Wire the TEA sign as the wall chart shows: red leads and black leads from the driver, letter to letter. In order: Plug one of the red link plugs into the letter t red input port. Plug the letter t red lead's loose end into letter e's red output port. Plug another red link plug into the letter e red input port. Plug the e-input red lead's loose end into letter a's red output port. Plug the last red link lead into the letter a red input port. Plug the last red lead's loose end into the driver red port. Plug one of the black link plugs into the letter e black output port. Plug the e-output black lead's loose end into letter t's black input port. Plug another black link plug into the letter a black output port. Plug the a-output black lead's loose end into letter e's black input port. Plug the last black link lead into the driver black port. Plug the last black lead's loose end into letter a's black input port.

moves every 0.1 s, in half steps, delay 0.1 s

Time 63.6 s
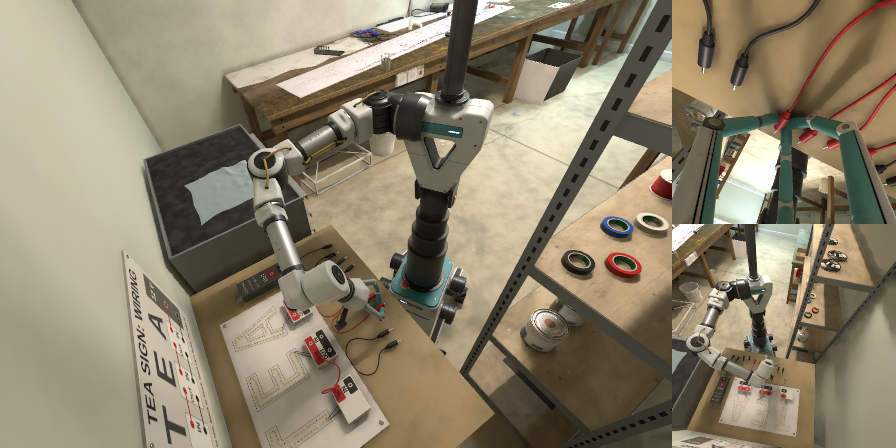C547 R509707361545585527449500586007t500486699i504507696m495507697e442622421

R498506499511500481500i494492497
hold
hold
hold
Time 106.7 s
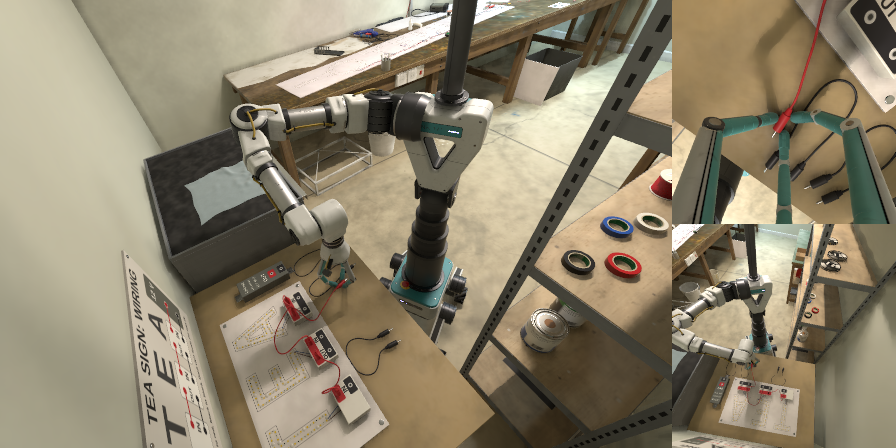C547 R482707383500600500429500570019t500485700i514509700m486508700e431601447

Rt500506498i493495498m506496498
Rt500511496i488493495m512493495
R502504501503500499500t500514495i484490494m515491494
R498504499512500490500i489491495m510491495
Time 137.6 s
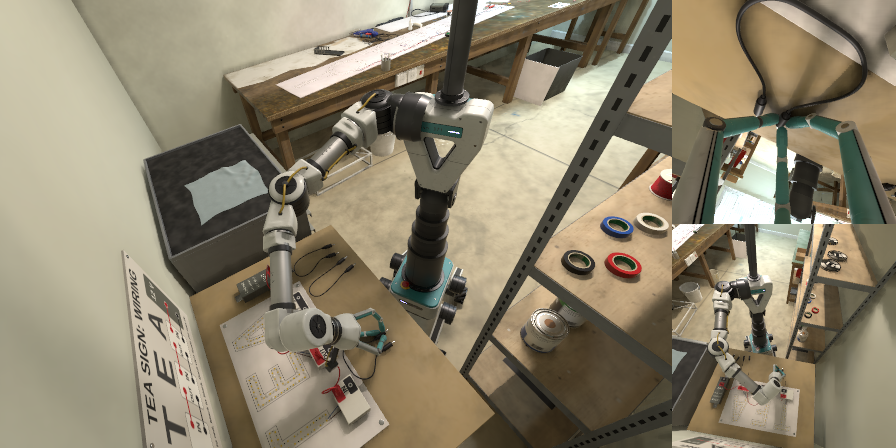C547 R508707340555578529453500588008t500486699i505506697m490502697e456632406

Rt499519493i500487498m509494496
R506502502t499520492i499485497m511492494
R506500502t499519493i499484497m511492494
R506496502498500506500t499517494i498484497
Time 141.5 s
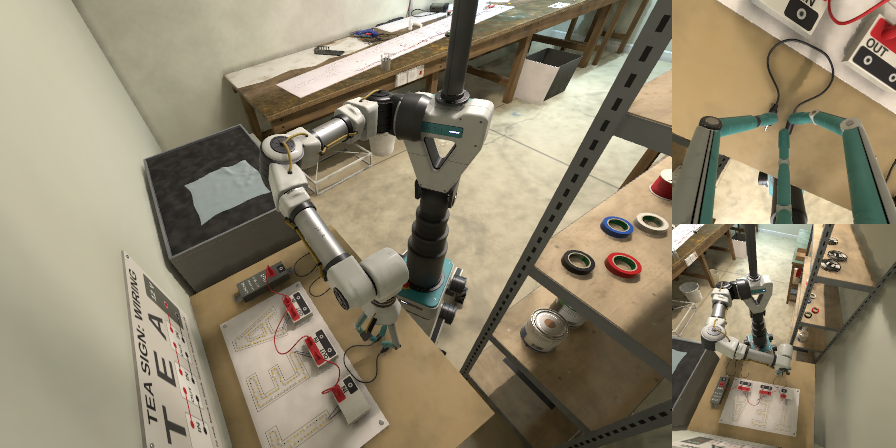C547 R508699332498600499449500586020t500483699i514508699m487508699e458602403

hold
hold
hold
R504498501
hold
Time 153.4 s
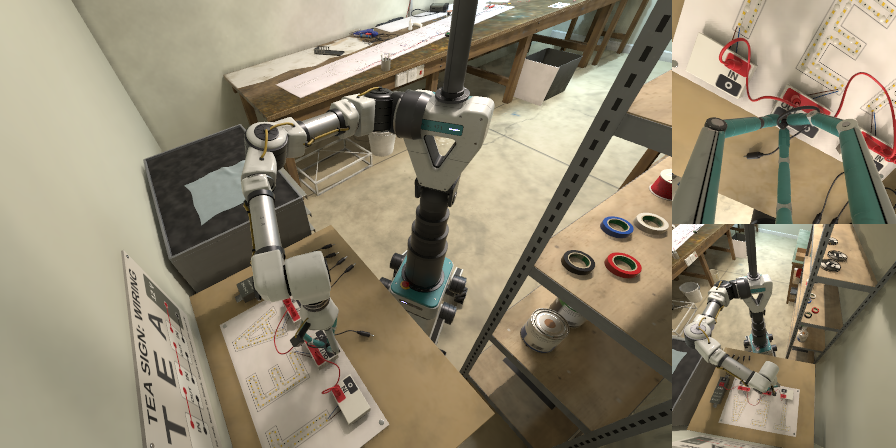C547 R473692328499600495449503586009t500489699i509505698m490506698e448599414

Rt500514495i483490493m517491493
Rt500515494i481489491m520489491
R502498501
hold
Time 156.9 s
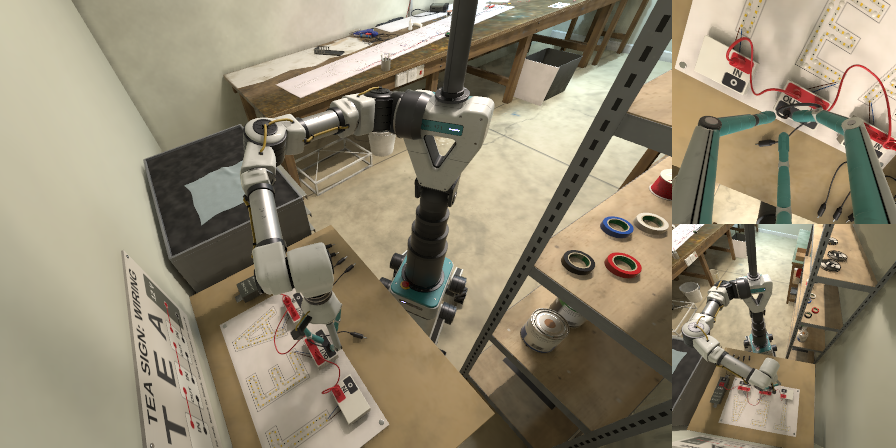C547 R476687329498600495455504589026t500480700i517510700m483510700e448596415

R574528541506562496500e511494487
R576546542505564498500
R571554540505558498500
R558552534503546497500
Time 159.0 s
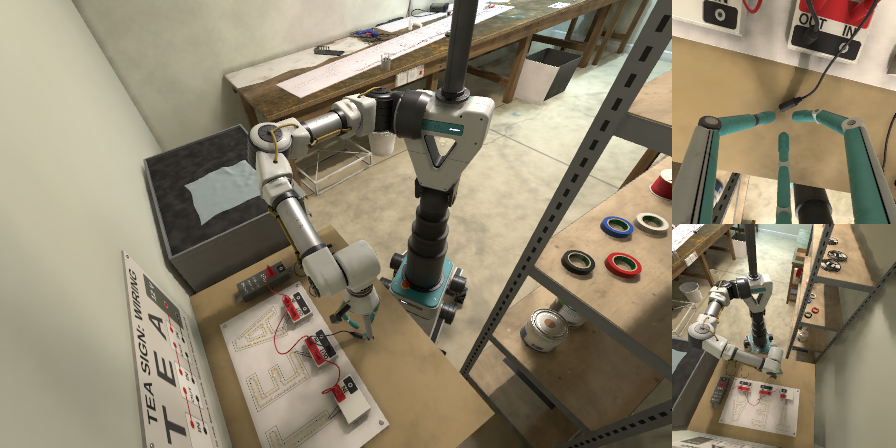C547 R497700341500600500472500596026t500481700i517510700m483510700e450599411

R502496501499434502500
R502496501499434502500
R504496501500434500500
R504496501500434500500
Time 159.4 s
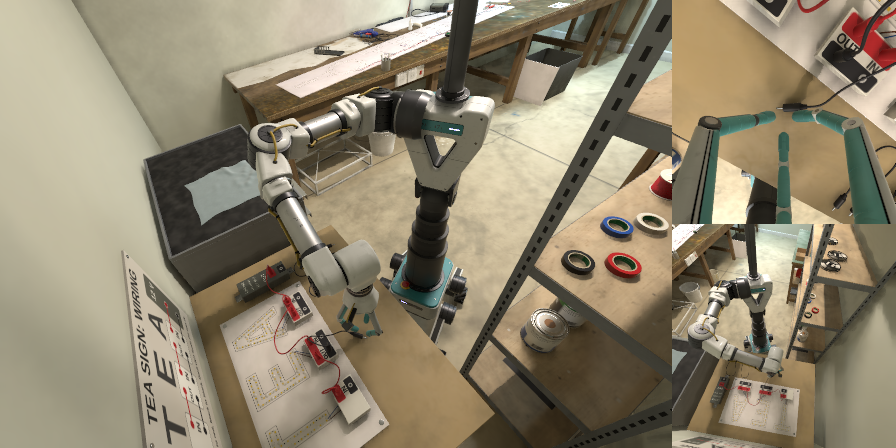C547 R497699341500600500436500577026t500481700i517510700m483510700e450599412

R502496501500434500500
R502496501500432500500
R502496501500432500500
R502496501500434500500
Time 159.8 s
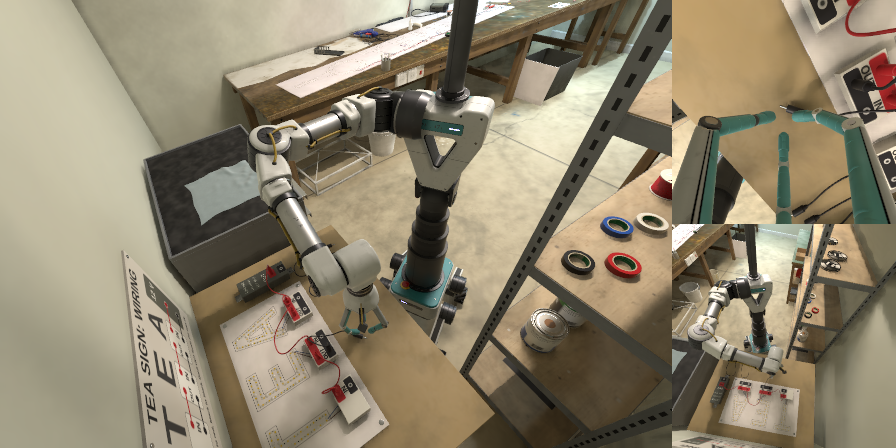C547 R497699341500600500409500541026t500481700i517510700m483510700e450601412

R501496498500434500500e497504503
R499498497500434500500
R497498497500434500500
R497498497500434500500
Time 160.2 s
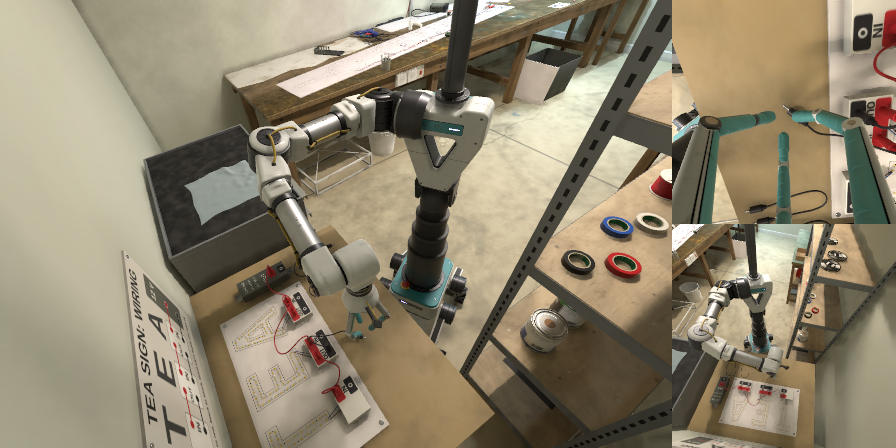C547 R497699341500600500400500507026t500481700i517510700m483510700e449601412

R497496497500434500500
R495498496500434500500
R495498496500434500500
R496498494500434500500
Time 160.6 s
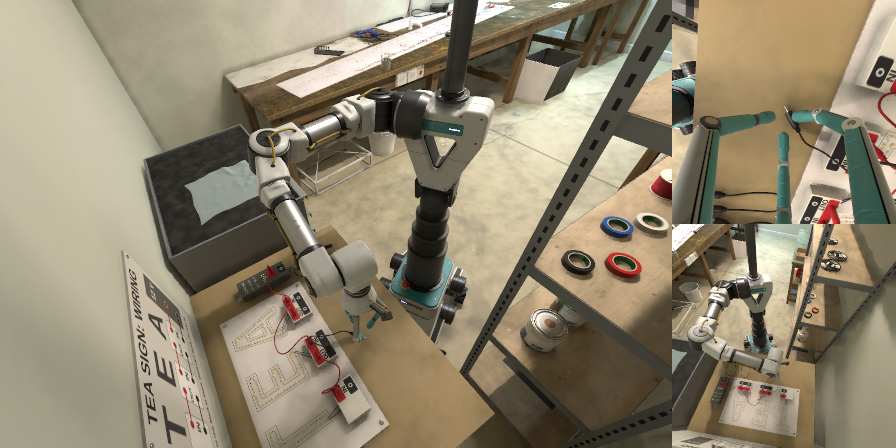C547 R496699340500600500405500468026t500481700i517510700m483510700e449603412

R498498495500434500500e500502500
R497498497499434502500
R497498497499434502500
R497498497500432500500
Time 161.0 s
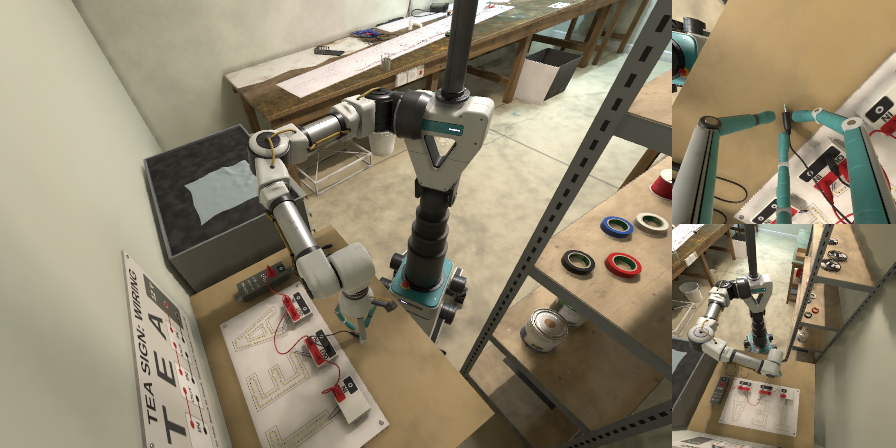C547 R495699339500600500426500433026t500481700i517510700m483510700e449603412

R495498496500434500500
R495498496500440500500
R497498497500448500500
R499498497500460500500
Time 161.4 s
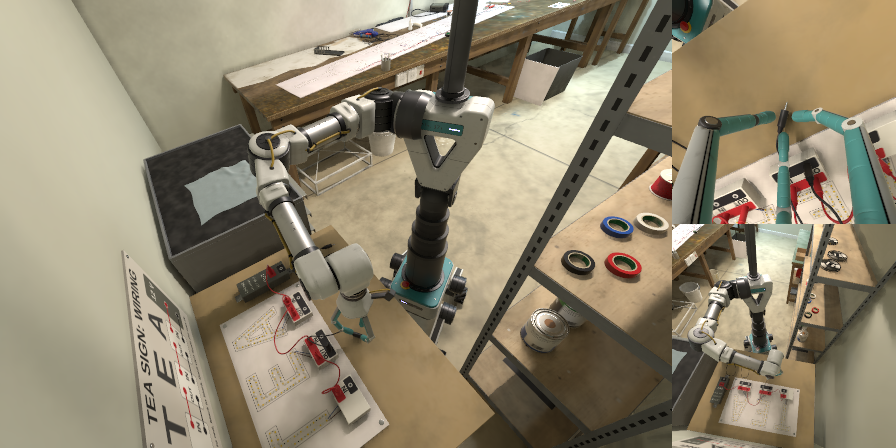C547 R493699339500600500457500410026t500481700i517510700m483510700e449605412

R501498498500472500500
hold
hold
R502498501500498500500
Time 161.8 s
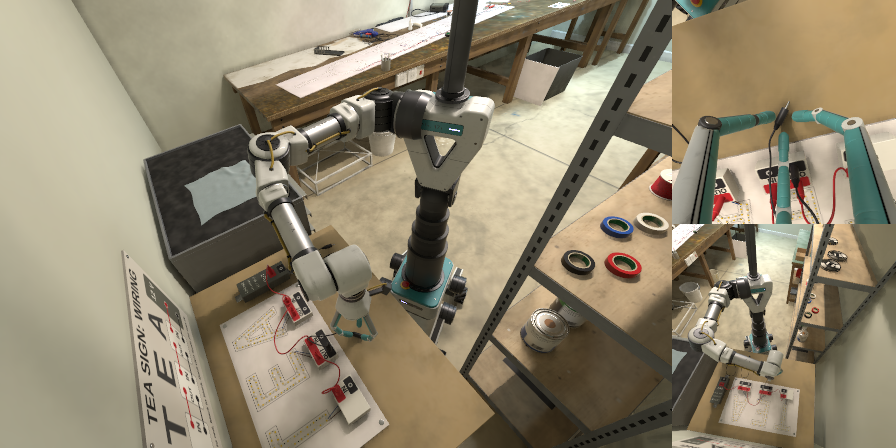C547 R493699338500600500476500403026t500481700i517510700m483510700e449605412

hold
hold
R504496501500506500500
R504498501499512502500
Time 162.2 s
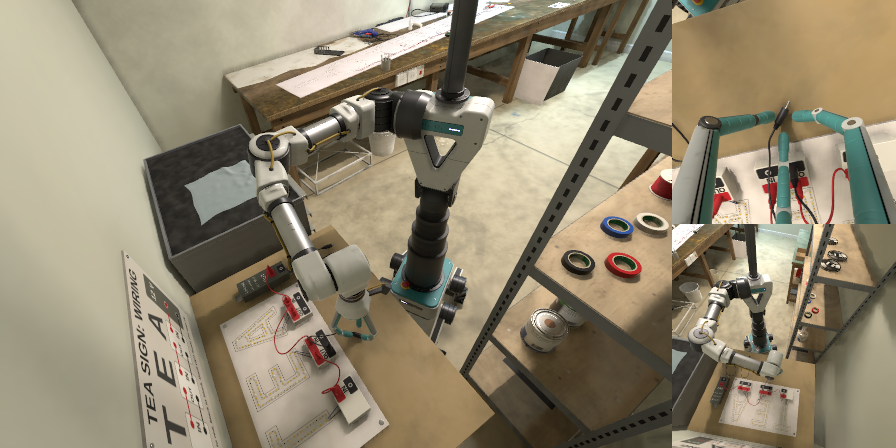C547 R493699338500600500477500403026t500481700i517510700m483510700e449605413

R504498501499526502500
R502498501500538500500
R501498503500550500500
R501498503500556500500e499494502
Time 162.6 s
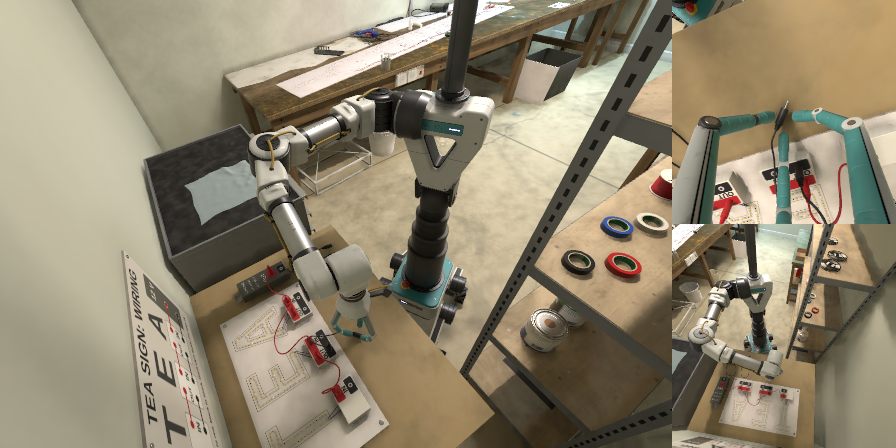C547 R493699338500600500464500407026t500481700i517510700m483510700e449605412

R501498503500560500500
R504498501500562500500
R501500503500564500500
R501498503500564500500
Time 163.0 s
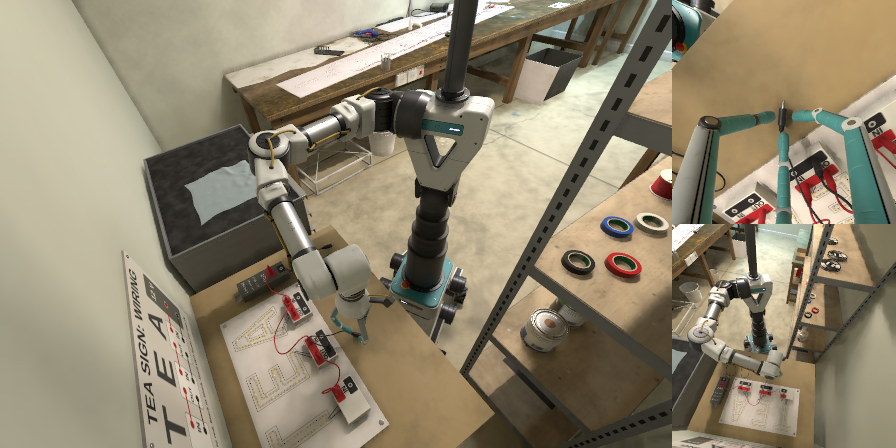C547 R493699338500600500434500425026t500481700i517510700m483510700e449604413

R501498503500564500500
R503498503500562500500
R503500503500562500500
R503498503500564500500e499492502
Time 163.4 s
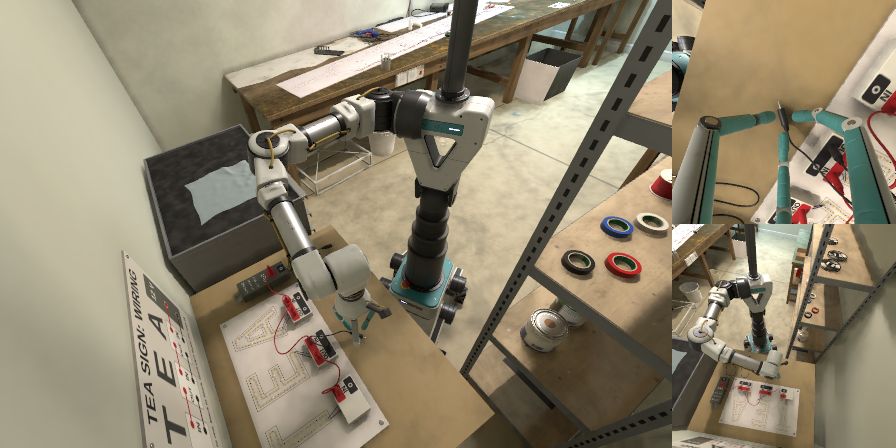C547 R493699339500600500410500455026t500481700i517510700m483510700e449604413

R501498503500564500500
R502498501499564502500
R502500501499562502500
R502498501500562500500
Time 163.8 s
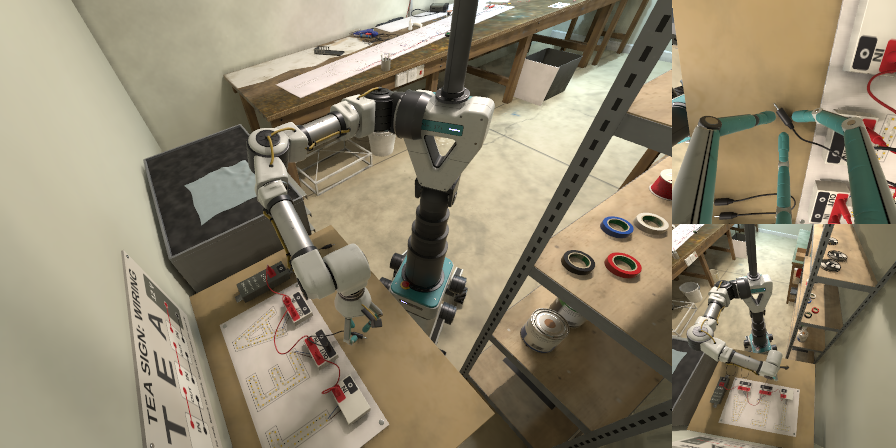C547 R493699339500600500400500492026t500481700i517510700m483510700e449602413

R503498503500562500500
R501498503500564500500
R501498503500564500500
R501498503500564500500
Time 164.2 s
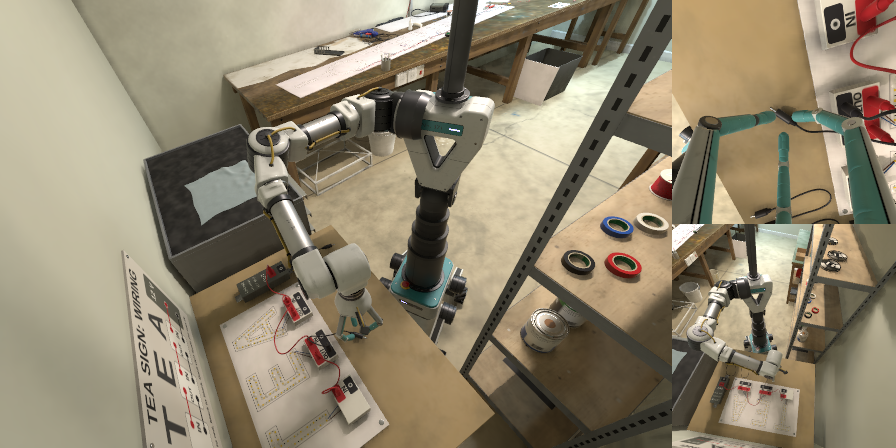C547 R493699339500600500405500530026t500481700i517510700m483510700e449602413

R501498503500564500500e499494502
R503500503500562500500
R504500501500562500500
R504498501500562500500
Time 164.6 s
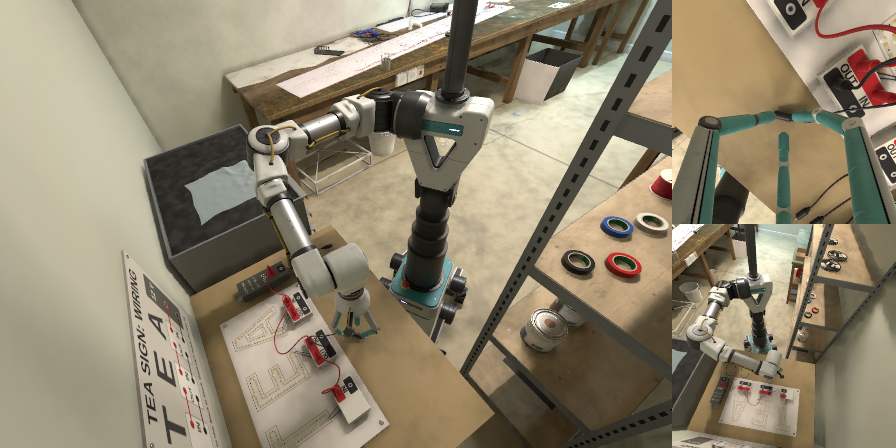C547 R492699339500600500423500564026t500481700i517510700m483510700e449601413

R501498503499564502500
R501498503499564502500
R501498503500564500500e503492499
R503498503500562500500
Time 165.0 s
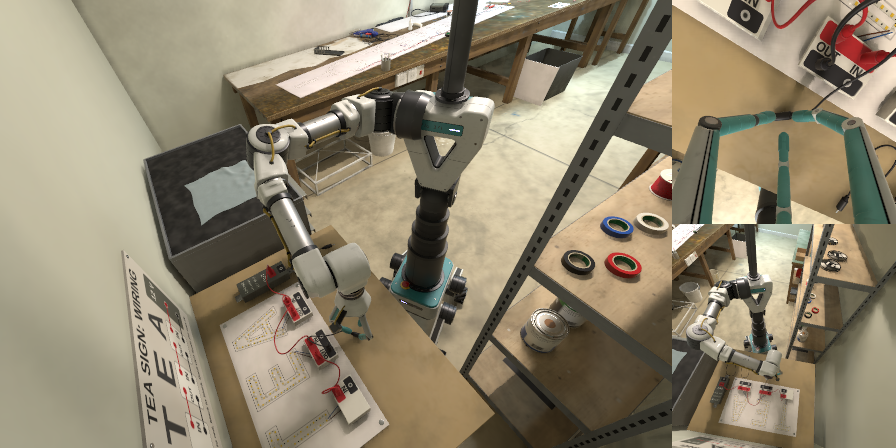C547 R492700340500600500453500588026t500481700i517510700m483510700e449600413

R504498501500562500500
R503500503500562500500
R501500503500558500500
R501498503500552500500
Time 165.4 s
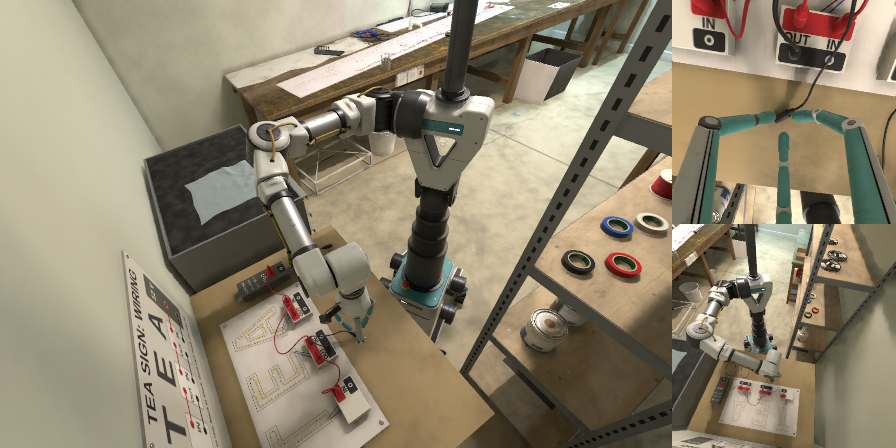C547 R492700340500600500489500599026t500481700i517510700m483510700e449598413

R504498501500538500500
R504498501500526500500
R504498501500514500500
R502498501
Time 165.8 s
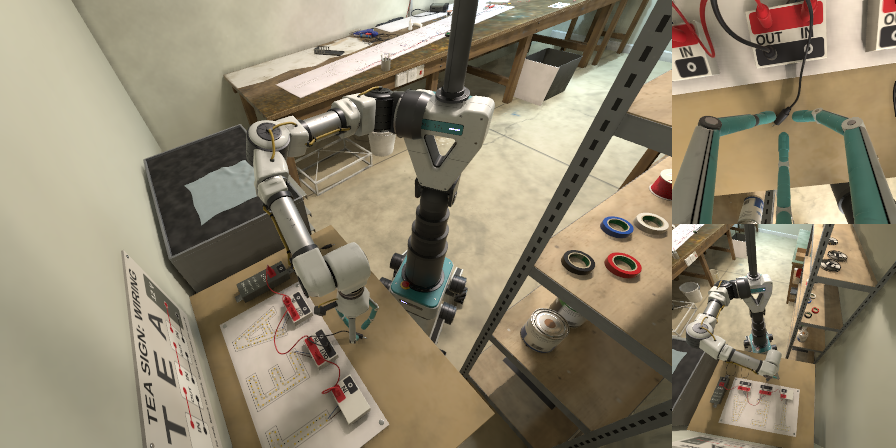C547 R492700340500600500514500599026t500481700i517510700m483510700e450598413

hold
hold
R504498499501500509500
R508500501502502518500
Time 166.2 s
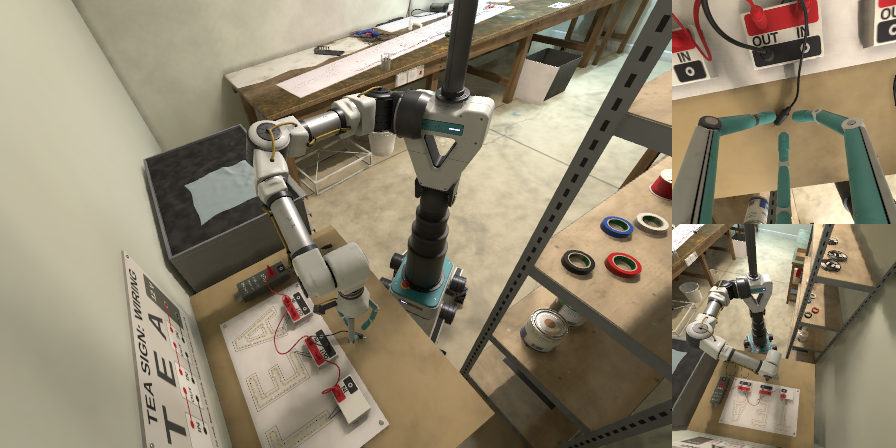C547 R492700340500600500517500598026t500481700i517510700m483510700e450598413

R515500499506504530500
R517502500507506539500
R518504498510506544500
R516508497509506546500e593482429
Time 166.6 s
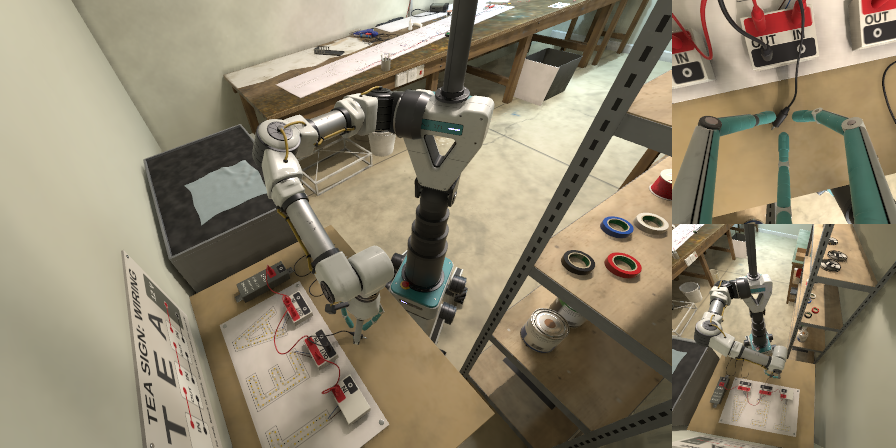C547 R493700340482598504520500598026t500481700i517510700m483510700e457594406

R514514497506506536500e581496440
R509522499505504527500e559504460
R504524499
R503522503
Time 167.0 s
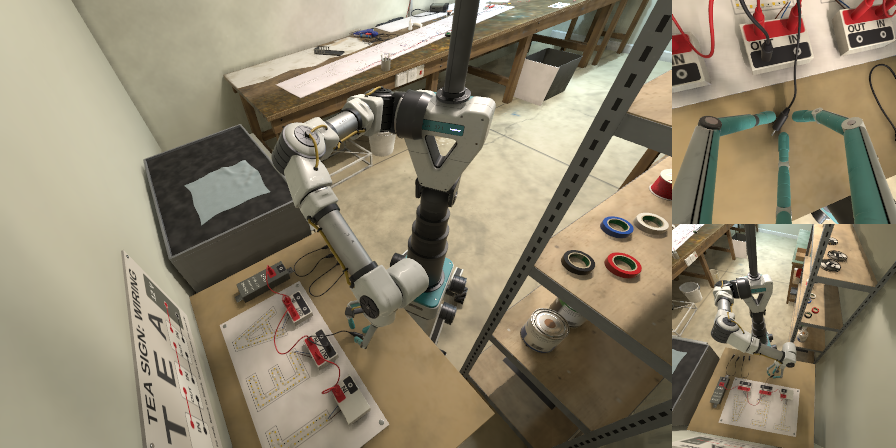C547 R493703340463592509523500597026t500481700i517510700m483510700e471592395

R501516503
hold
hold
Rt500504500i496498500m501499501
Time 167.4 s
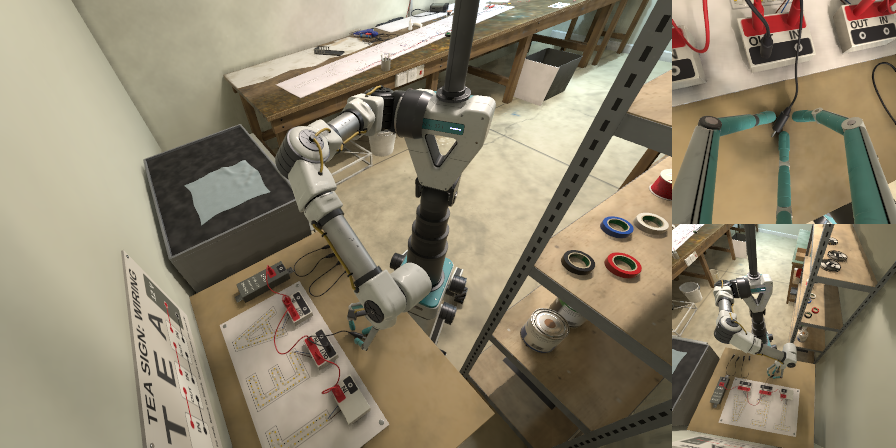C547 R493705340462592509523500597025t500481700i517510700m485509699e473594393

Rt500506500i495497500m503498501
Rt500506500i495497500m503498501
Rt500501499i494497499m504497500
Rt500500499i499499499m504497500
Rm504496500
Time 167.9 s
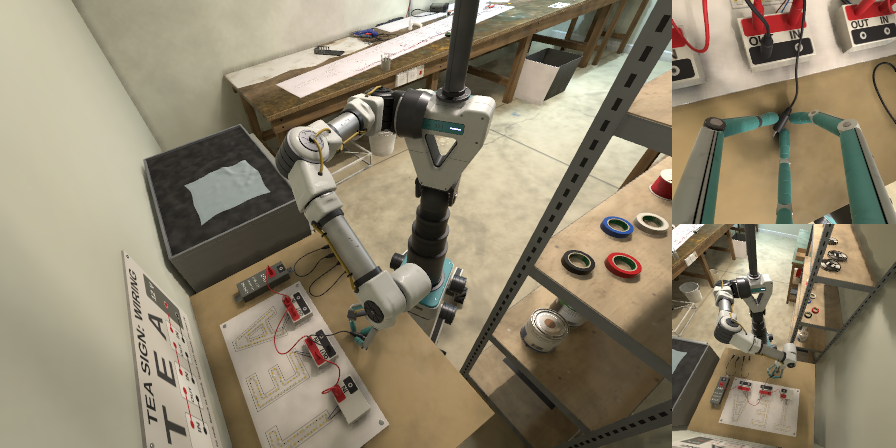C547 R493706340462592509523500597016t500484700i512508700m488508700e473594393

Rm504497500
Ri499499500m501498500
Rt500506498i493495498m506495497
Rt500511496i487492495m511492494
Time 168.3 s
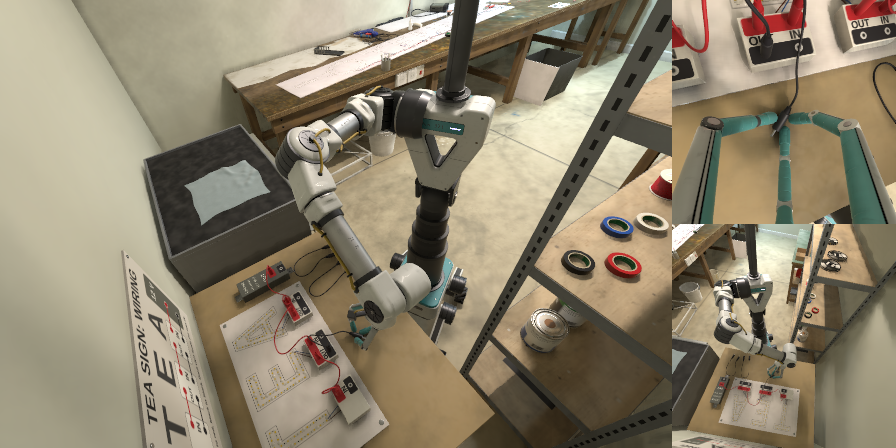C547 R493706340462592509523500597014t500483700i511507699m492506700e473594393

R502498501498500499500t500514495i486491494m514490493
R499498502497498486500t500513496i489492495m512491494
R495498502493494472500
R490498505493492461500
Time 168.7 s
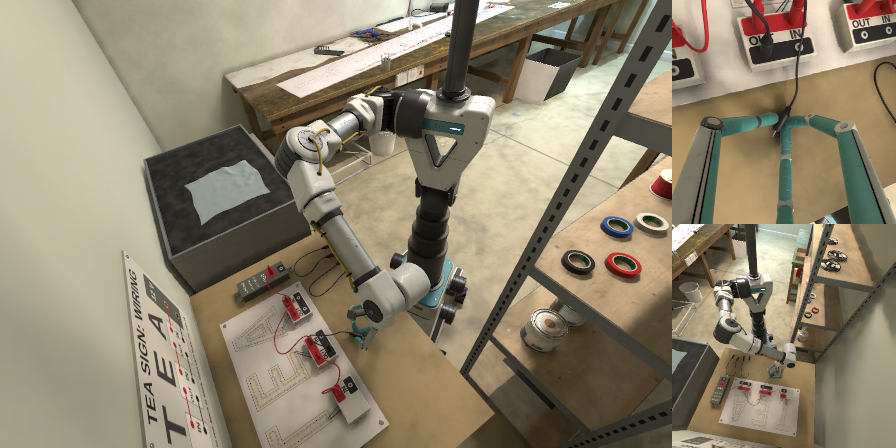C547 R493706340463593508522500597007t500485699i505505698m496505698e471594394

R488500504492490457500m511490495
R488500504493490455500
R489502502493490455500
R489502502493490455500
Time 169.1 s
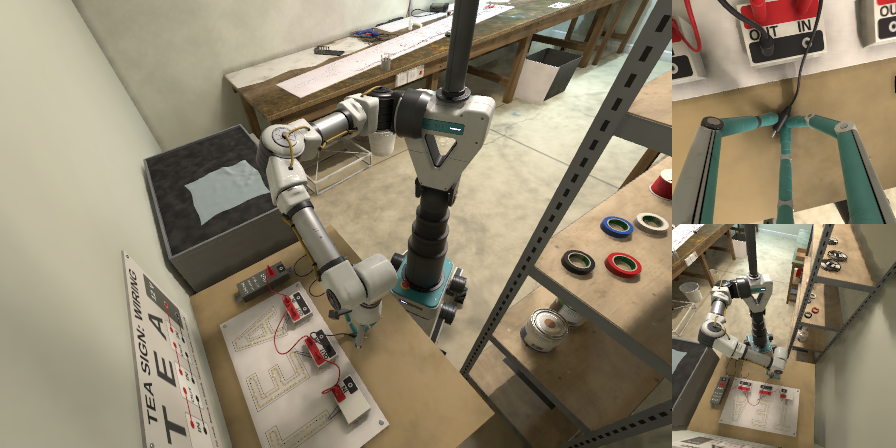C547 R493707340487599503517500599007t500485699i505505698m496505698e457597405

R489502502495490456500
R489502502495490456500
R489504500497490456500
R489504500497490454500
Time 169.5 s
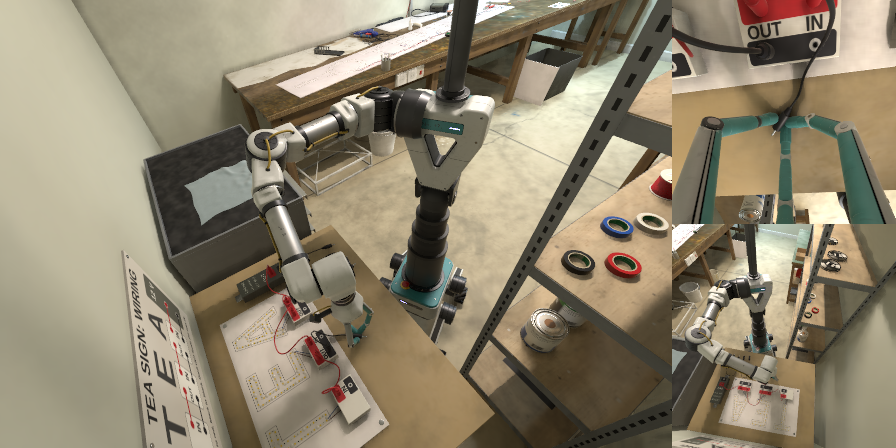C547 R492707340514599499511500599007t500485699i505505697m496505698e445606417

R489504500497490454500
R489506500497490454500
R489508500499490455500
R490508499499490455500i492491496m512491494
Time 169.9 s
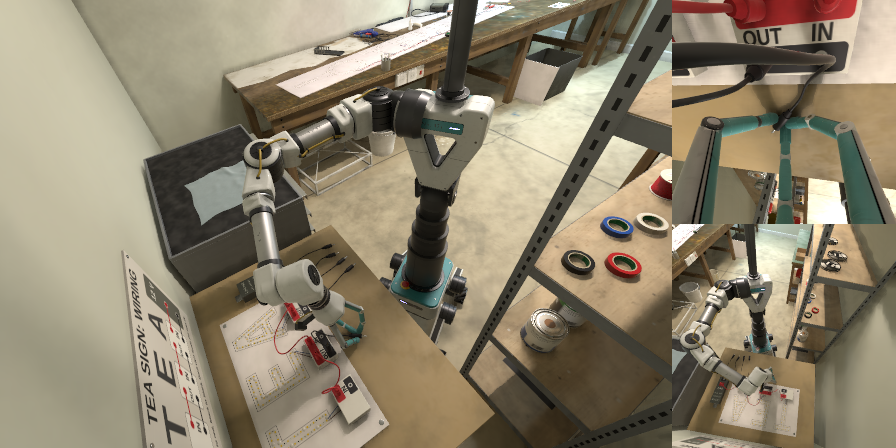C547 R492707340540592498505500600006t500485699i504506697m495505698e440617425

R490508499500490458500
R494506498500494470500
R500504500
hold
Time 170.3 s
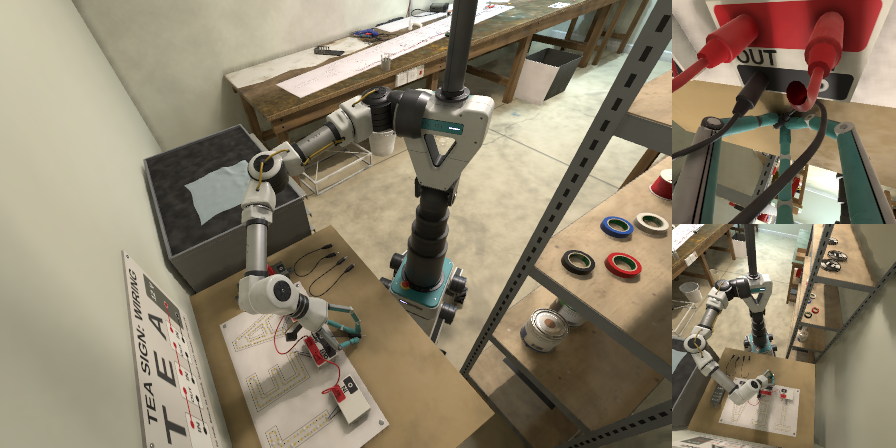C547 R491707340561579501499500600006t500485699i503506697m495505698e440628427

hold
hold
R504500501t500515495i488489494m516489492
R504496501t500516494i487488493m517488491
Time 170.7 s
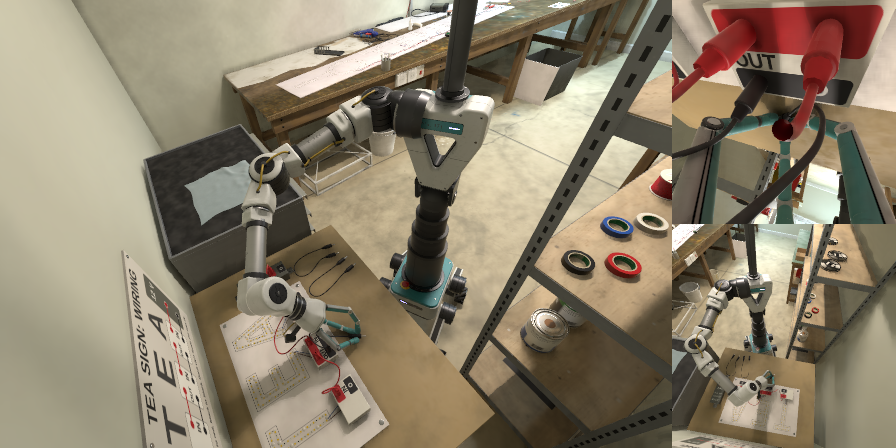C547 R491707340563578500499500600006t500485699i503506697m495505698e440629427

R506492500498498506500
R506488500495496515500
R511480500488492528500t500511497i492492496m511492495
R511472500483490543500
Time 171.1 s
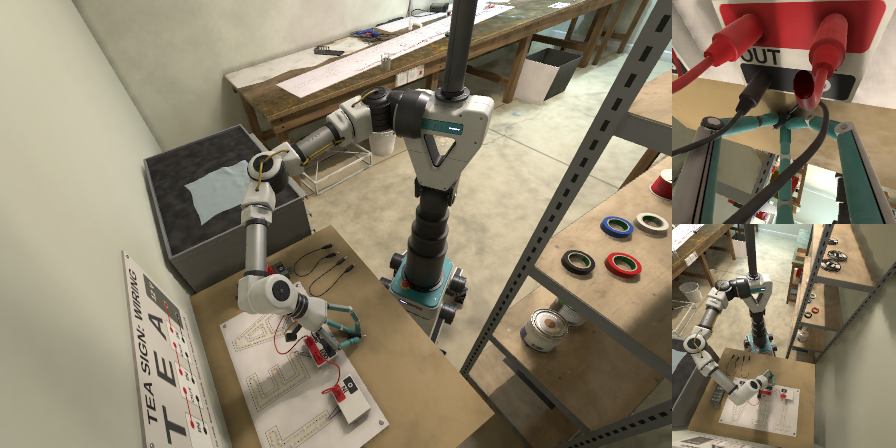C547 R491706340559581500498502600006t500485698i504506697m496505698e440628427

R516466497477486558500t500512497i491491496m512491495e495406490
R519462494476484568500
R524462485474484573500t500514495i489490494m514490493
R530464477471482575500t500516495i486489493m515489492
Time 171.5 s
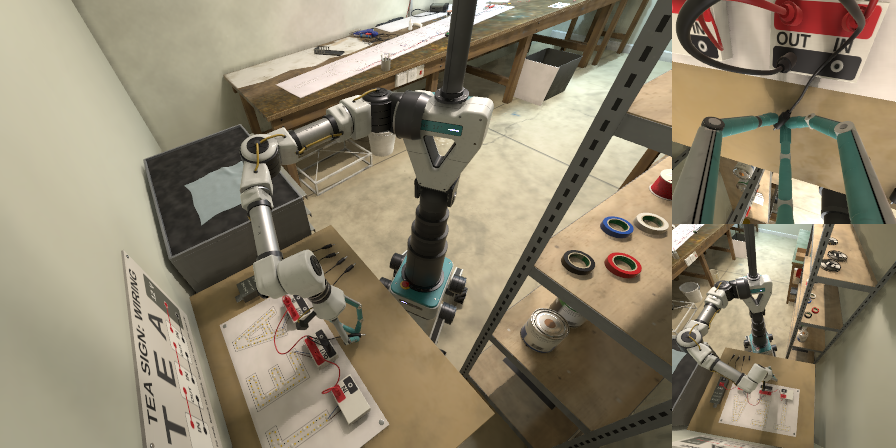C547 R491702339528596492487512598006t500485699i505506698m496505698e439613426

R536468464471482577500t500516494i485489492m516488491
R541470455470482578500
R544472448469482580500
R543474445469482580500
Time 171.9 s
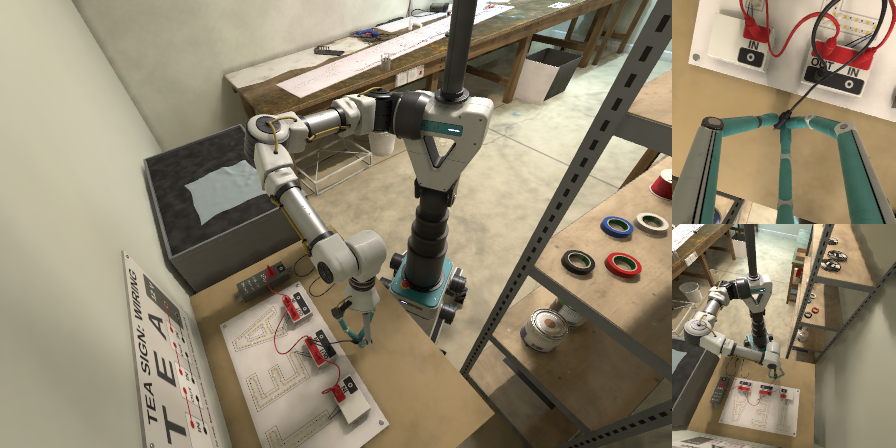C547 R494697331485596476469519593006t500486699i504506697m496505698e450594413

R539478444470482578500
R532480446471482577500
R517486447472484573500
R497492450473484569500e620522437
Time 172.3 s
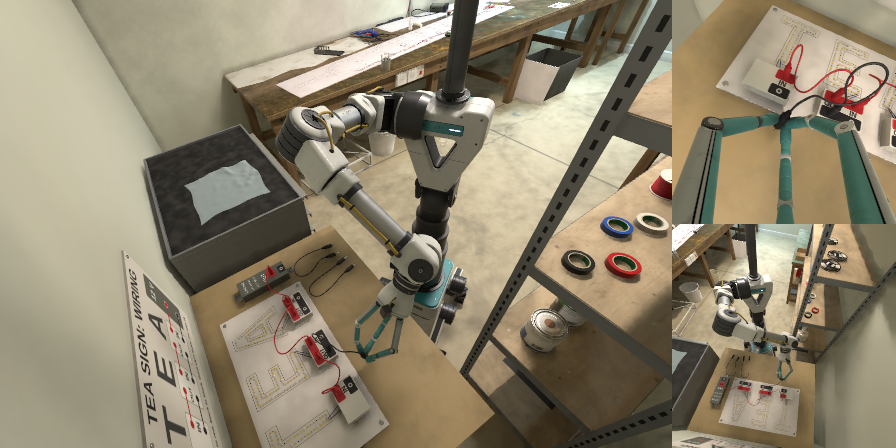C547 R497692320448574457451515586006t500486699i504506697m496505698e475584395

R474500453477486560500
R457506459480488550500
R456512467485492537500e502572482
R464514476488494528500t500513495i489490494m513490493
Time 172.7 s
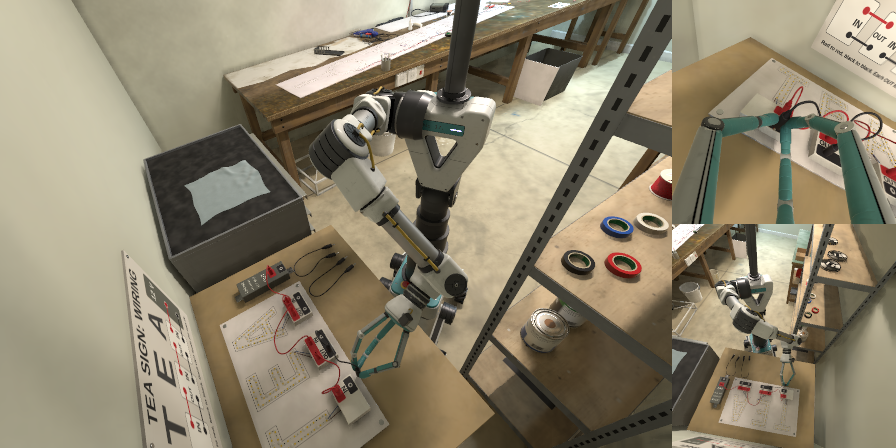C547 R491690311431546444440507580006t500486699i504506697m496505698e493588385

R477514487492498516500t500515495i487489493m515489492
R487508495t500513496i488490494m513490493
R498504499499498504500t500511497i491492496m510491495
hold
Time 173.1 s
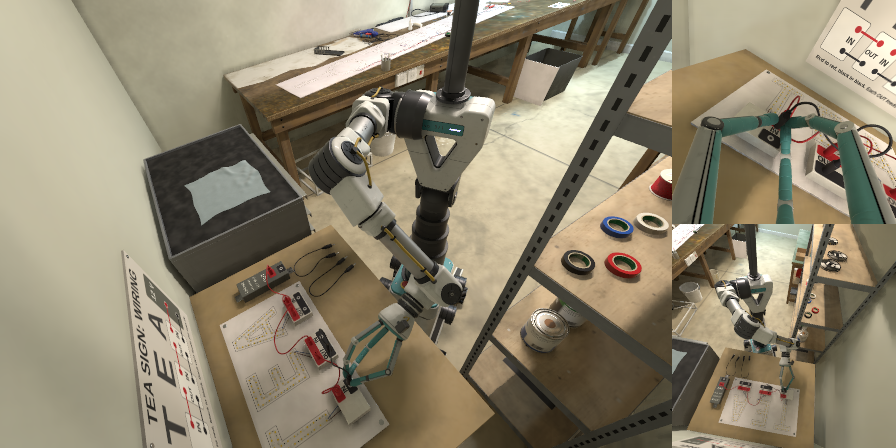C547 R487692308428537441438504579006t500485699i504506697m496505698e492596384

R502500501
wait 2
R504498501503500499500
R502498501506500496500
R502500501511498493500
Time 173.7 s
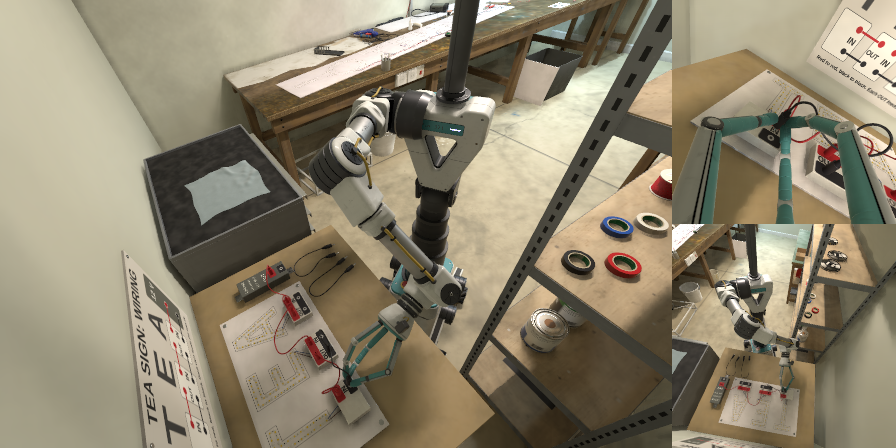C547 R487693308428537441438504578006t500485699i505506698m496505698e492597384

R501500503515498493500
R501500503515498493500
R502500501513498494500
R502506501
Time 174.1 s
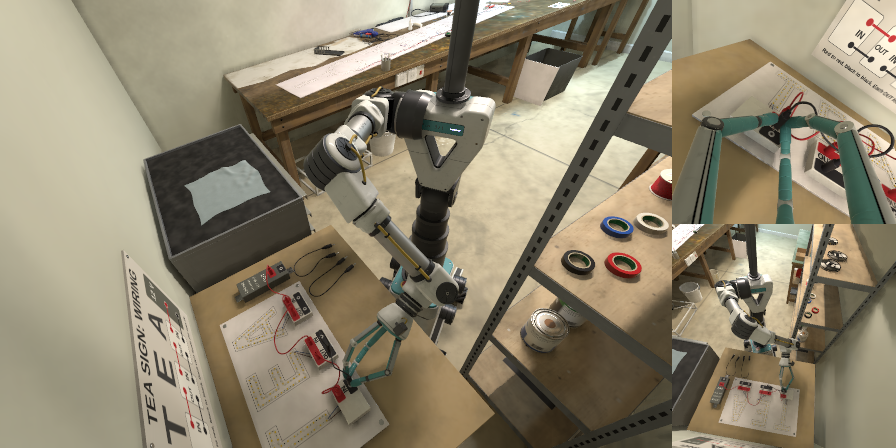C547 R487693308431544443437500578006t500485699i505506698m496505698e489595385

R502512501
R504514501
R502514501
hold
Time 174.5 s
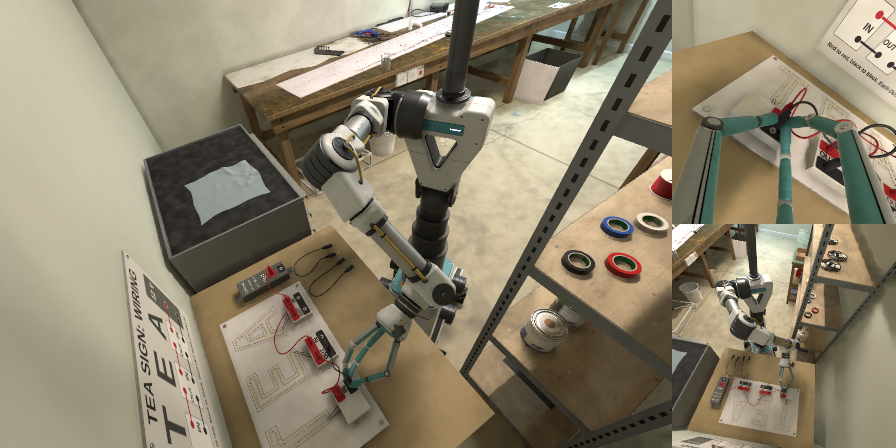C547 R487696308432547445437499577006t500485699i505506698m496505698e488596385

R502504501
Rt500512496i490491495m511491494
Rt500514495i488490494m513490493
Rt500516495i486489493m515489492
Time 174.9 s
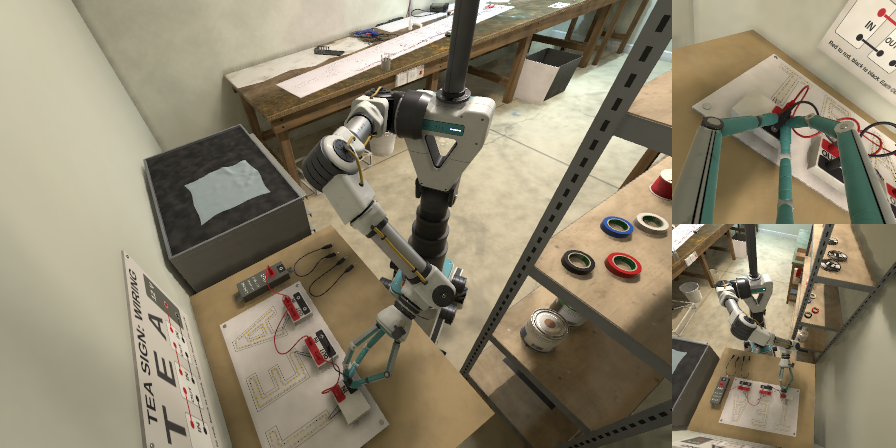C547 R487697308432547444437499577006t500485699i505505698m496505698e488596385

Ri485489493m516488492
R502502501
R500506500
R500508500
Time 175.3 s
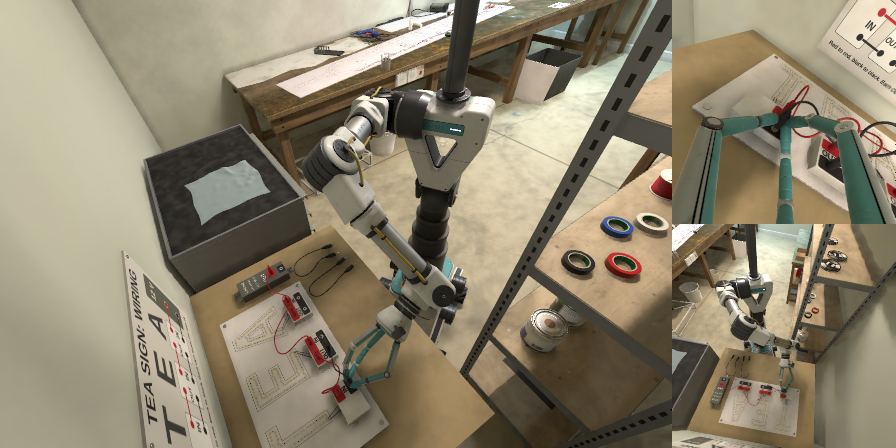C547 R487697308432547444437499577006t500485699i505505698m497505698e488596385

R500512500
R501514503
R501512503
R501510503i484489492
